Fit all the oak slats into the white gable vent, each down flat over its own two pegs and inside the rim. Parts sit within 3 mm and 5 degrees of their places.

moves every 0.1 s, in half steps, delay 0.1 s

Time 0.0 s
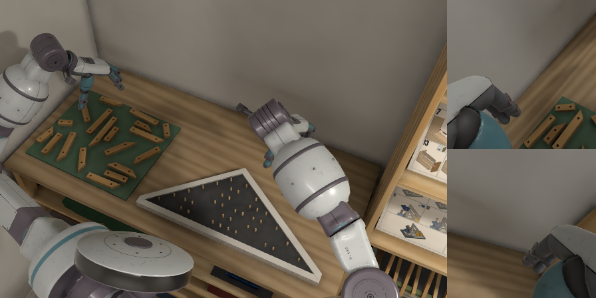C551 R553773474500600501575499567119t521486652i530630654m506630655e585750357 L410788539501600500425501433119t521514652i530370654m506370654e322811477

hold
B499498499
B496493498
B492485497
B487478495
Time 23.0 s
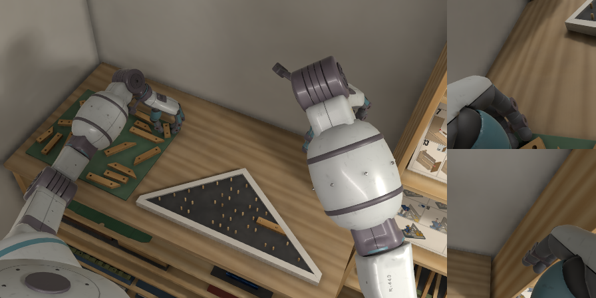C551 R567705433500600501578499563119t521486652i530630654m506630655e579710323 L461840551500600500402500482025t522465654i534419654m509420655e387799450

hold
L500506500
Lm501499500
Lt499499500
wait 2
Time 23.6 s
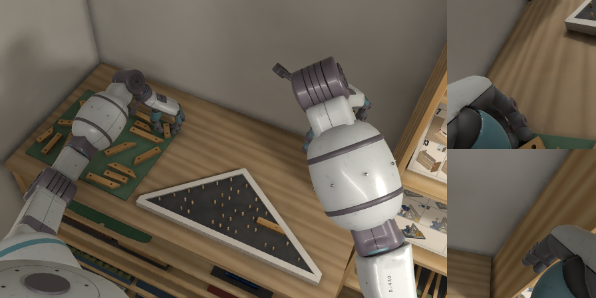C551 R567705433500600501578499563119t521486652i530630654m506630655e579710323 L461840551500600500402500482025t521465653i534419654m510419654e387799450

Lt499500499
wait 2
L500506500
L500504500t500499501i500501501m499502501
L500500500t501497501i500503501m500504501
L500498500t501496500i500504500m500505500
Lt500494500i500506500m500506500
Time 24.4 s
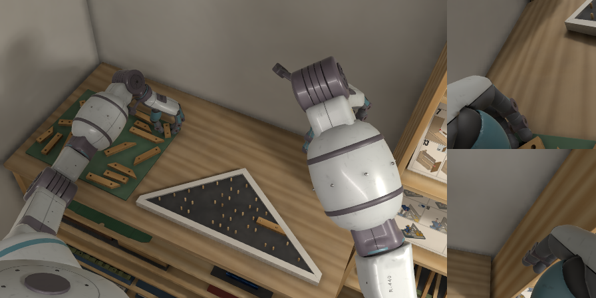C551 R567705433500600501578499563119t521486652i530630654m506630655e579710323 L461840551500600500402500482022t521464653i534421655m509421655e387799450

Lt500499500i500501500m500501500
Lt500495499i499502499m500502499
L500500500i499501499
L500494500t501494498i499503499m500504498
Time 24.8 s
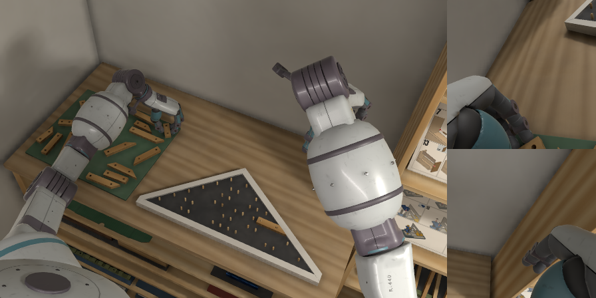C551 R567705433500600501578499563119t521486652i530630654m506630655e579710323 L461839551500600500402500482019t521463654i534423655m509424655e387799450

L500486500
L500476500
L503468497
L512460485499496502500
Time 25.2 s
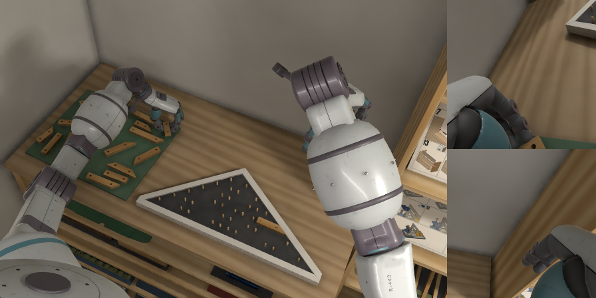C551 R567705433500600501578499563119t521486652i530630654m506630655e579710323 L461836551500600500402500482018t522462653i533423655m510424654e386798451

L525458469499490502500
L541466449500484500500
L556476430501480498500
L569484413501474498500
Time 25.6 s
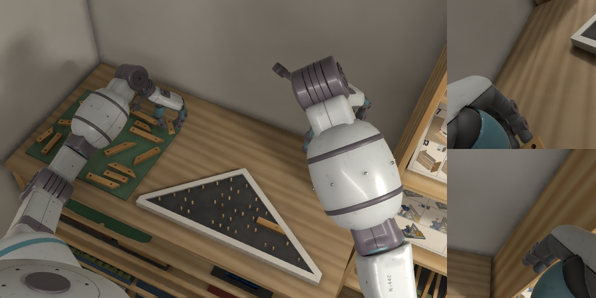C551 R567705433500600501578499563119t521486652i530630654m506630655e579710323 L467828543499600500404499474018t522462653i533423655m510424654e383802447

L576488403500470500500e501552457
L579492399500470500500e512552458
L579494399501470498500e521550460
L579498401500470500500
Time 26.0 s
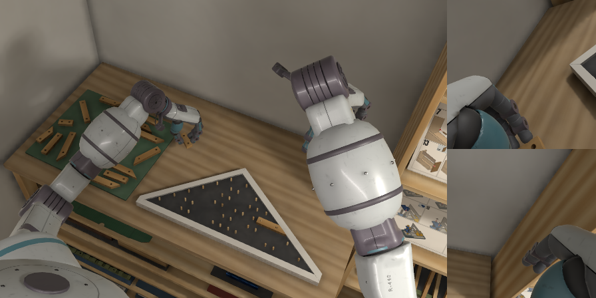C551 R567705433500600501578499563119t521486652i530630654m506630655e578710323 L481825525499600500410500456018t522462653i533423655m510424654e384810441

L579500401498470499500
L581498402501470498500
L579500399501470498500
L579502401500470500500
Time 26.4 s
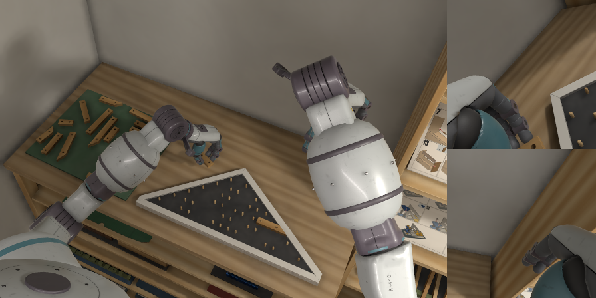C551 R567705433500600501578499563119t521486652i530630654m506630655e578710323 L501825501500600500424500435018t522462653i533423655m510424654e394822431

L579504401500470500500e576540457
L579506401500470500500
L576508403500472500500
L569506413500474500500t499494499i500503500m499503500
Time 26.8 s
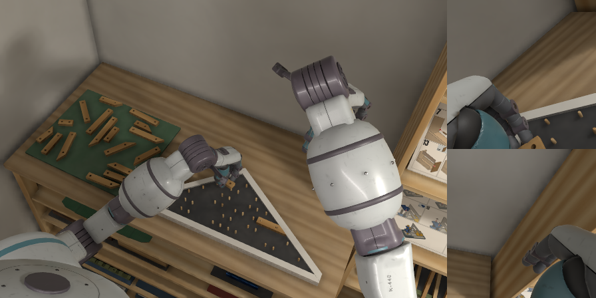C551 R567705433500600501578499563119t521486652i530630654m506630655e578710323 L515826483501600500439501421018t522462653i533423655m510424654e407828424

L560504425500478500500
L547502440501482502500
L535502456501488502500
L522502473500492500500
